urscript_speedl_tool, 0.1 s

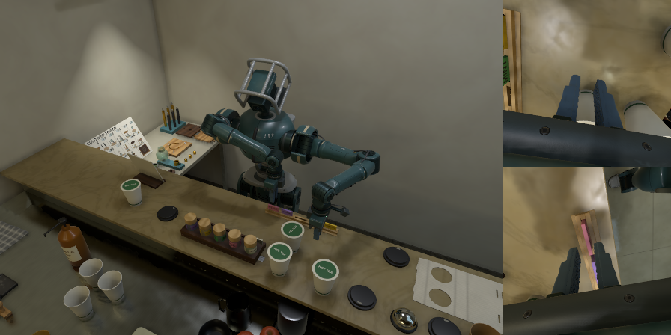R 77 975 1134, -1 100 0, 47 1 88, 19. L 230 952 892, 1 100 1, -45 1 -89, 19. Base. Camera 1063, -1 58 81, 100 2 0

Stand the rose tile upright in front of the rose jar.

speedl(in_tool([-0.002, 0.003, 0.081, 0.00, 0.00, 0.00]), a=5) # right
rq_move(211) # right
speedl(in_tool([0.000, 0.000, 0.000, 0.00, 0.00, 0.00]), a=5) # left
rq_move(211) # left
set_base([0.000, 0.000, 0.00])
